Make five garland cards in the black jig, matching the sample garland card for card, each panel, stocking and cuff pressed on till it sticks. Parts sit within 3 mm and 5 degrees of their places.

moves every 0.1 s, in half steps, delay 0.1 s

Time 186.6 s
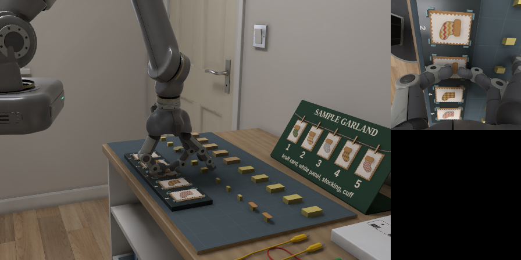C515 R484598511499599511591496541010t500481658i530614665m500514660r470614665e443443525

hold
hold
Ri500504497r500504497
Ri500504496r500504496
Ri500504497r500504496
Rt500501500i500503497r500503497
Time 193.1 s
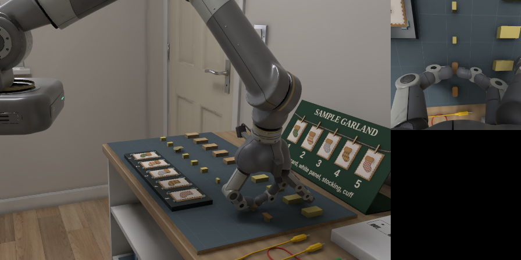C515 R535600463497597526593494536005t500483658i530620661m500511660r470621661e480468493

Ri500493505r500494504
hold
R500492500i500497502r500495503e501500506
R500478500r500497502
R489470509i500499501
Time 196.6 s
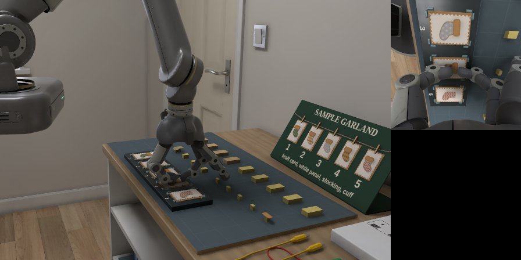C515 R492598494499599511591497541010t500481658i530616665m500514661r470614665e452446519

Rt500497500
Ri500503498
hold
Rt500501500i500505496m500502499r500503497
Rt500502500i500504497r500506495
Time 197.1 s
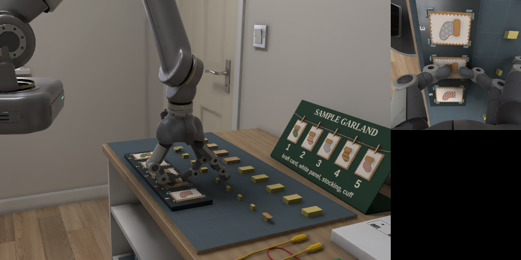C515 R492598494499599511591497541014t500478658i530617664m500516661r470614665e452446519

hold
Rt500502500i500503497r500506496
Ri500504496m500499500r500505496
R500498500i500505496m500499500
R500492500i500503497r500501499
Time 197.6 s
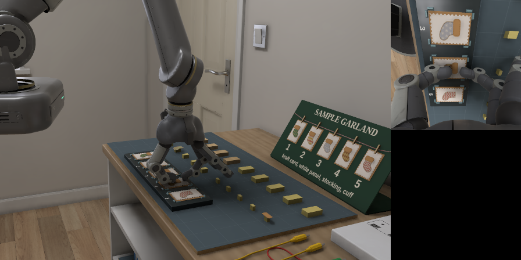C515 R492598494499599511591497541013t500481658i530619662m500517660r470623659e452446519

R500488502i500505496r500505496
R506488503502500498500r500505496
R513492505501502494500r500503497
R517498506501502494500
R515504509499500494500r500501499
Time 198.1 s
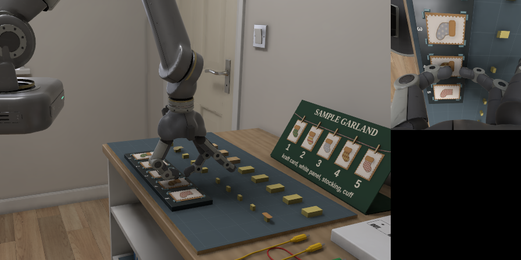C515 R494596495502599512591493540013t500481658i530624657m500517660r470623659e450444518

R511510505r500503497
R502512504
R500512500
R500510500
R502508500
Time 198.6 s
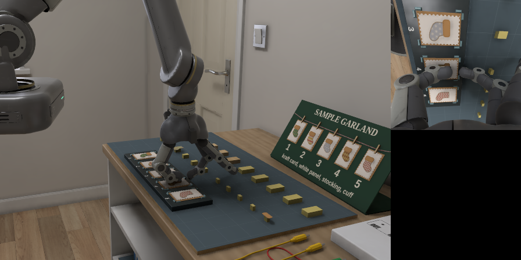C515 R495598496504599511591492540012t500481657i530624657m500517660r470622659e452445518

hold
Rt500499502
Rt500499503
Rt500498503
hold
R502504502502500498500t500498504
R502492502
R506478497t500498504
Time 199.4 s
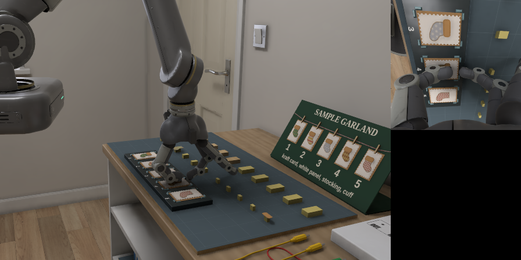C515 R495599496504599511591492540012t500482657i530624657m500517660r470622659e452445518

R522472478502500502500t500499501
R542474456504498502500t500500499e516506482
R561486440506498503500t500501498
R568496431507500505500
R571498429507500505500
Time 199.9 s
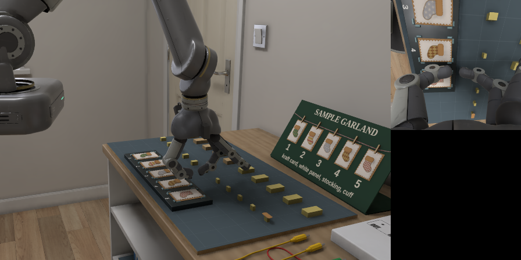C515 R506593485502599515591492541013t500481659i530624657m500517660r470622659e458448511

R571500427506500503500
R569500427508500503500e555542450
R569500429508498503500e553546449
R571500429506498501500e551546445
R569500429506500501500e547550441
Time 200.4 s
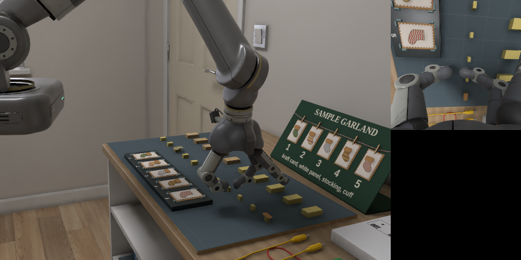C515 R526593466497598521591494541012t500481658i530624657m500517660r470622659e474460497

R566506431506500503500
R561512440506500503500
R539520462
R515526485
R502518498
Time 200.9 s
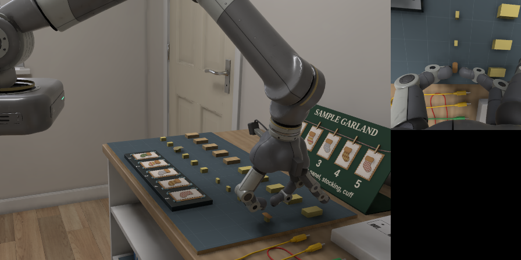C515 R540595451494596526591495541012t500481658i530624657m500517660r470622659e482472485

hold
hold
hold
hold
R500506500
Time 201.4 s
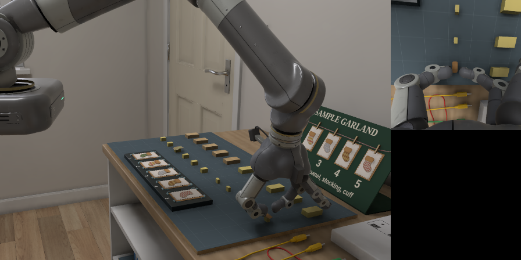C515 R540598451495596526591494541012t500481658i530624657m500517660r470622659e483473485

R500510500
R500510500
R500508500
hold
hold
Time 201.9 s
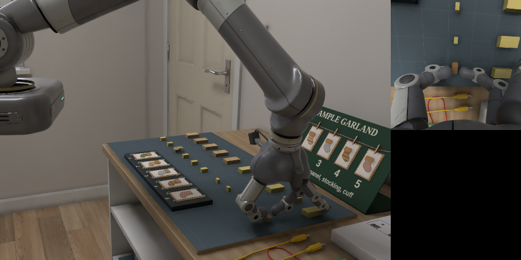C515 R540600451495596526591494541012t500481658i530624657m500517660r470622659e484475484

hold
Rt500505500m500495500r500502498
hold
Rm500495500
Rt500499500m500495500r500503497
Rt500500499m500499500
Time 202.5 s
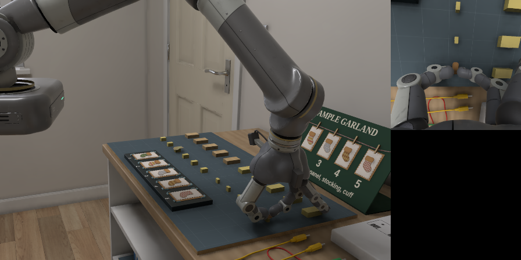C515 R540600450495596526591494541005t500484659i530624657m500512660r470621660e483474484

Rt500502498i500498502m500497498r500502498
Ri500495504m500498498r500499500
Rt500503498i500494505r500498501
Rt500503499i500495504r500499501
Ri500494505m500497498r500501499
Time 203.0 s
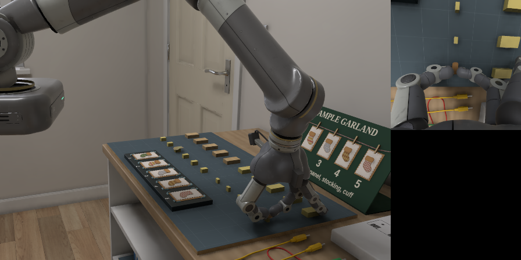C515 R540600451495596526591494541005t500484658i530619662m500512660r470615665e483474484

Ri500494504
R500492500
R500480500i500498501r500498501
R490470505t500502499i500499501m500497499r500497502
R475466514498498500500r500496502
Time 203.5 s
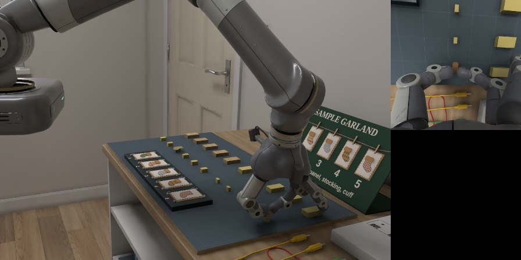C515 R540596451495596526591494541005t500484658i530613666m500512660r470615665e482471485

R457470528496500498500i500499500e472452541
R434484545494502499500i500500499r500499500e463446558
R421496554490500499500i500501499r500501500
R417500554490500499500
R417498554492502499500
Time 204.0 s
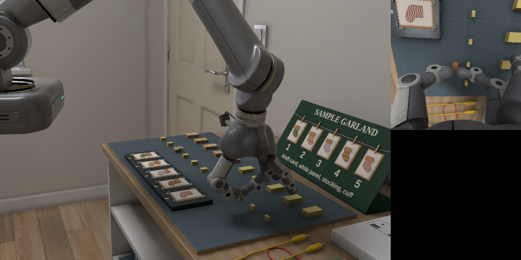C515 R524592461497598520591494541005t500484658i530613666m500512660r470614666e474460496

R417498554492502499500
R419500552490500499500e447462551
R422506550490500501500
R442514540494500501500
R470522521496500500500
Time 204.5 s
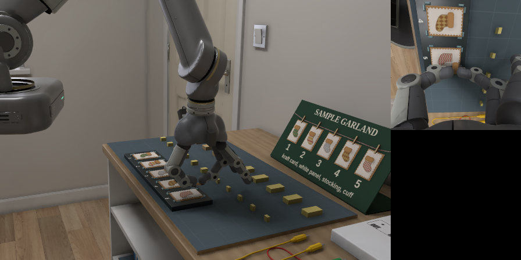C515 R502593476499599512591496540005t500484658i530613666m500512660r470614666e459447509

R490522505i500501499r500501499
hold
hold
hold
hold
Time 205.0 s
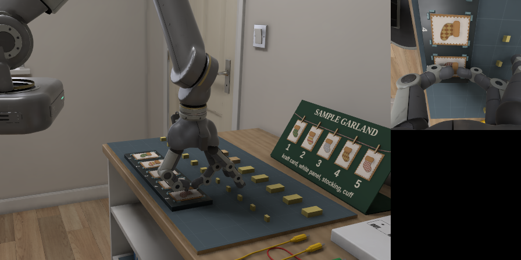C515 R499596477499599511591496540005t500484658i530614665m500512660r470614665e459447510

R502506500
R502510498500498500500
R500510498
R500508500
R500504500
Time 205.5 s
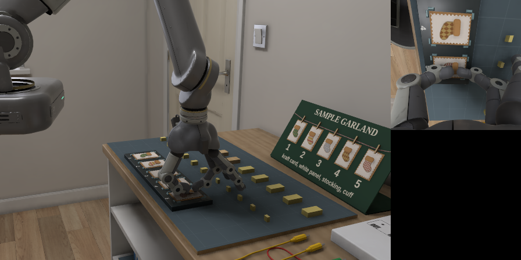C515 R499598477499599511591497541005t500484658i530614665m500512660r470614665e460449510

hold
hold
Rt500501500m500498499
Rt500500499m500499500
Rt500498500m500502500
Rt500497500m500503500
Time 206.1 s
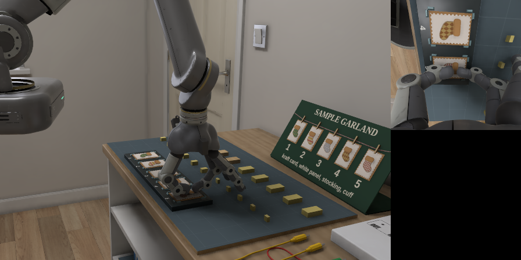C515 R499598477499599511591496541005t500484658i530614665m500512661r470614665e460449510

Rt500496500m500505500
Rt500498500i500505497r500505497
hold
hold
hold
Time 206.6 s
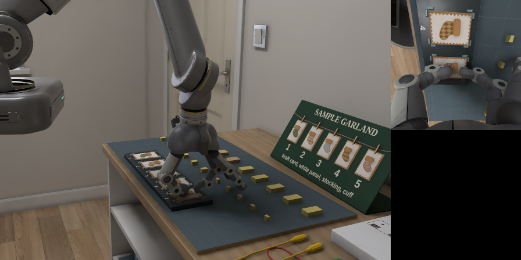C515 R499598477499599511591496541013t500481658i530619662m500517661r470619662e460449510

hold
hold
hold
R500494500
R500486500
R506486503502500498500i500502498r500502498
